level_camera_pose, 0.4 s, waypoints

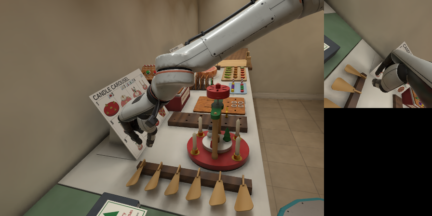R -95 352 536, 6 96 26, -90 -6 43, 5, tips 21 48 176, 22 85 178, 9 62 106, -14 57 93, -30 56 84. Base. Camera 485, -4 41 91, 100 10 0
R476588384506596526410494543005t500500500i500500500m500500500r500500500l500500500 B500500500

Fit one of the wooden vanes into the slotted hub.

R473608383504596527408493538005i500501500m500499499l500500501
